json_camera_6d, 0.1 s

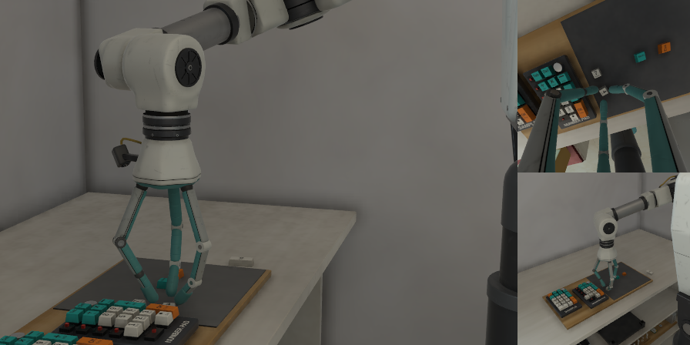R -117 155 1059, -1 98 19, 91 -6 40, 25, tips 0 -19 199, 16 9 199, -17 9 199. Base. Camera 399, 1 -98 -20
{"arm": {"position": [-0.117, 0.155, 1.059], "rotation": [-0.404, -0.180, 0.897, 0.915, -0.064, 0.399], "gripper": 0.025, "thumb": [0.000, -0.019, 0.199], "index": [0.016, 0.009, 0.199], "middle": [-0.017, 0.009, 0.199]}, "base": [0.000, 0.000, 0.000]}

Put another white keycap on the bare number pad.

{"arm": {"position": [-0.116, 0.155, 1.059], "rotation": [-0.412, -0.179, 0.893, 0.911, -0.066, 0.407], "gripper": 0.025, "thumb": [0.000, -0.019, 0.199], "index": [0.016, 0.009, 0.199], "middle": [-0.017, 0.009, 0.199]}, "base": [0.000, 0.000, 0.000]}
